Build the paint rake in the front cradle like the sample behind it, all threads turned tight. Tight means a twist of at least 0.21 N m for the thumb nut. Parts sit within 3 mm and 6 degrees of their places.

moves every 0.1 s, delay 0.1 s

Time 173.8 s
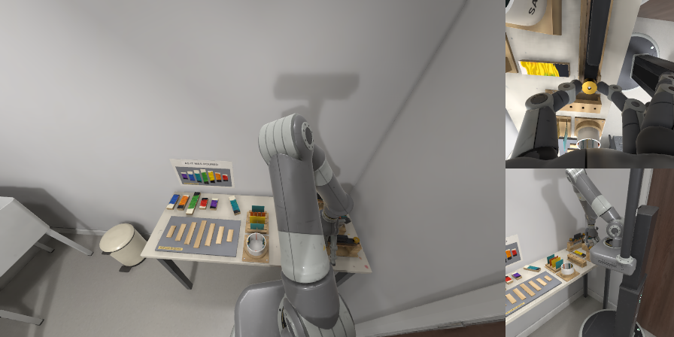C543 R579699346500600500500500400025t500475676i530622660m500522679r470621660e518553329

Rt500513495i500498501m500481492r500496503
Rt500522492i500494505m500469486r500493506
Rt500523490i500493506m500466483r500493506
Rt500523490i500492506r500492506
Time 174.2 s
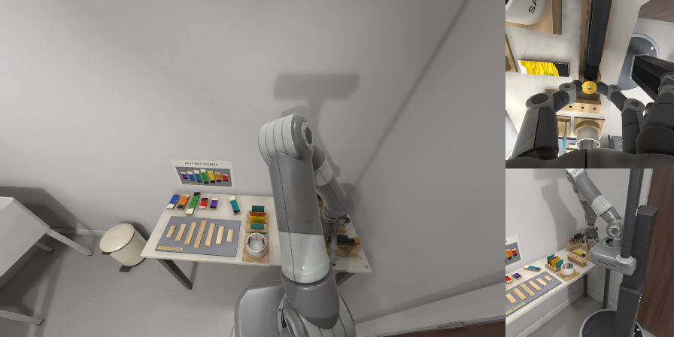C543 R578699346500600500500500400021t500476675i530620661m500520677r470619662e518553329

R500500500500502500500i500492506m500466483r500492506
R500499500500511500500i500492506r500492506
R500499500500520500500i500492505r500492505
R500500500500524500500i500492505r500492505
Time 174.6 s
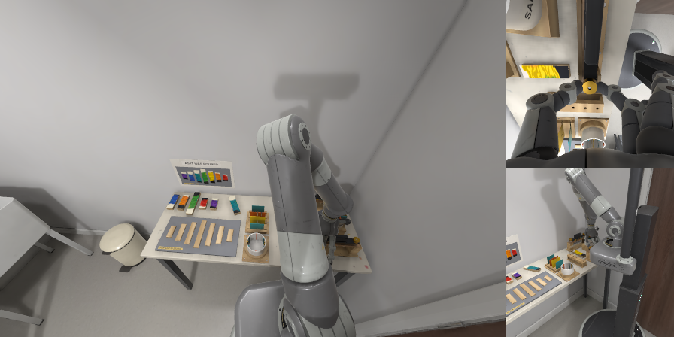C543 R578699346500600500489500401020t500477675i530611668m500521677r470610668e517554329

R500500500500523500500
R500500500500515500500i500494503r500493504
hold
Rt500522491i500495502
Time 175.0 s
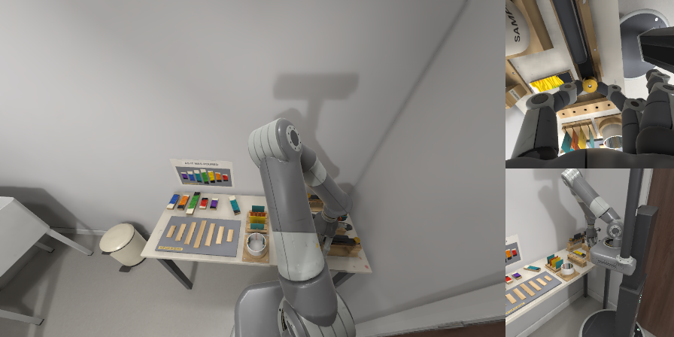C543 R578699346500600500463500407020t500477675i530602673m500520677r470602673e513557331

Ri500495502r500497501
R500500500i500495502
hold
Ri500497501r500497501
hold
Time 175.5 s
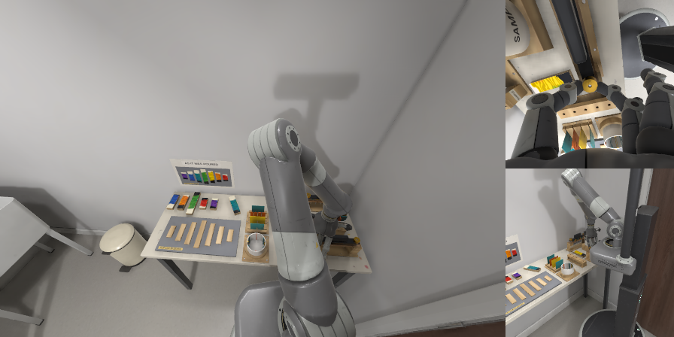C543 R578699346500600500463500407020t500477675i530595676m500520677r470596676e513557331

Rt500519493m500470487
R501500499500499500500t500508498i500501500m500487496r500501500
R502500499500498500500t500499500m500501500r500502499
R502500499500500500500t500498500m500502500
R501499499500502500500t500497500m500502500
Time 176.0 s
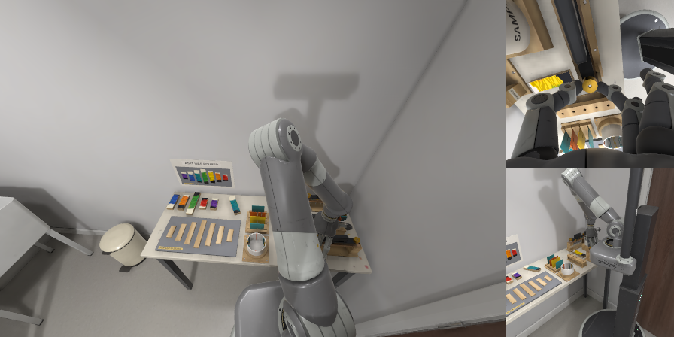C543 R578699346500600500465500406023t500476675i530596676m500522678r470597675e513557331

R500494499t500497500m500503500
R500486500t500493500i500512494m500506500r500512494
R500475499i500517491m500506500r500519489
R501465498t500496500i500520488r500519488
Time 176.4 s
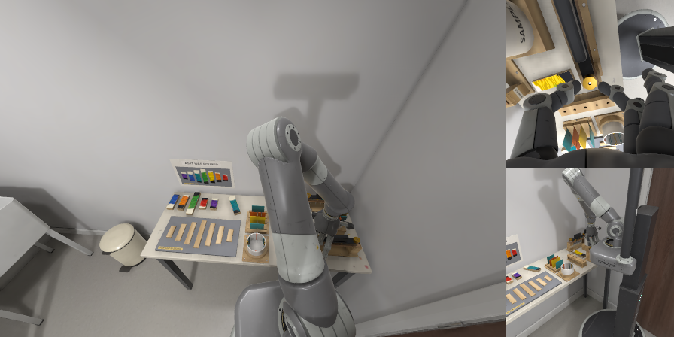C543 R578694346500600500463500407033t500471676i530602673m500527678r470604672e512555329

R505460491i500515490r500514489
R509460482i500511492r500510492
R513467475i500507494
R516475471i500505495r500504497
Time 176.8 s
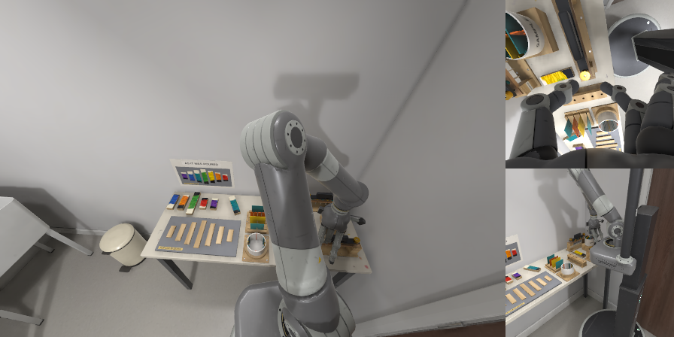C543 R582676339500600501463501407038t500468676i530621660m500530678r470623658e510543313

R513483475
R510489482i500502498r500501499
R505494490
hold
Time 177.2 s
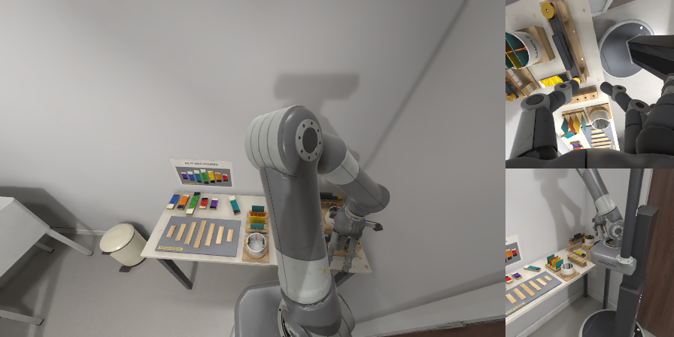C543 R587670330500600501463501407038t500468676i530625657m500530678r470624657e513540308

hold
hold
hold
hold
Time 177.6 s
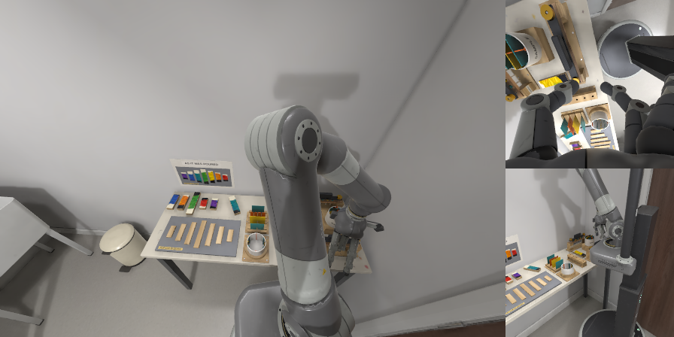C543 R587670330500600500463500407038t500468676i530625657m500530678r470625657e512540308

hold
hold
hold
hold
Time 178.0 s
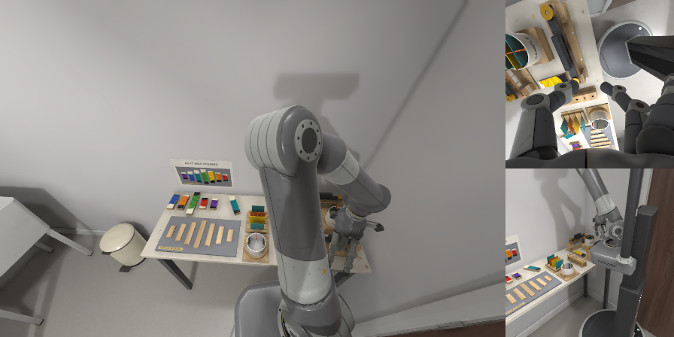C543 R587670330500600500463500407038t500468676i530625657m500530678r470625657e512540308

hold
hold
hold
hold
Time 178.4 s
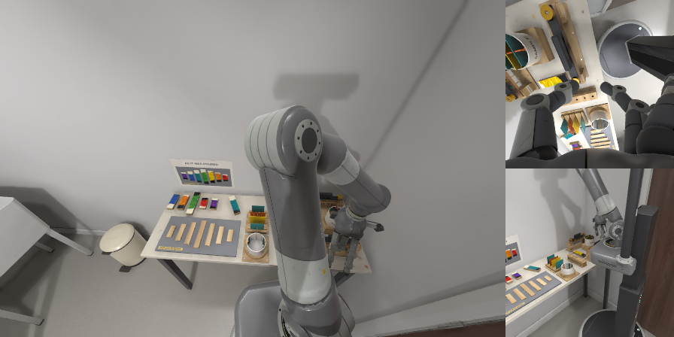C543 R587670330500600500463500407038t500468676i530625657m500530678r470625657e512540308

done
